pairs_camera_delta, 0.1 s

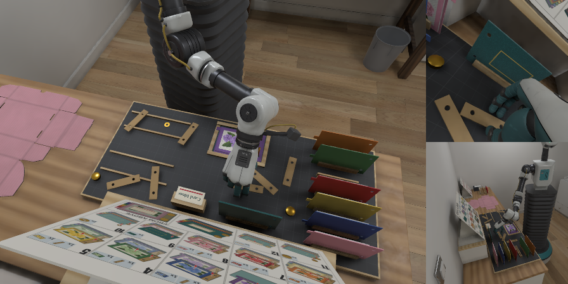R 85 119 743, 2 54 84, -32 80 -51, 19, tips 14 30 124, 24 64 126, 6 64 125, -10 40 66, -21 39 59. Base. Camera 725, -3 -53 -85

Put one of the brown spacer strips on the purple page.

position x=+0 y=+0 z=+0 grip=-2 thumb thumb_x=+1 thumb_y=+2 thumb_z=+0 index index_x=+0 index_y=-3 index_z=+0 middle middle_x=+0 middle_y=-2 middle_z=+0 ring ring_x=+0 ring_y=+0 ring_z=+0 little little_x=+0 little_y=+0 little_z=+0 | base forward=+0 left=+0 turn_left=+0.0
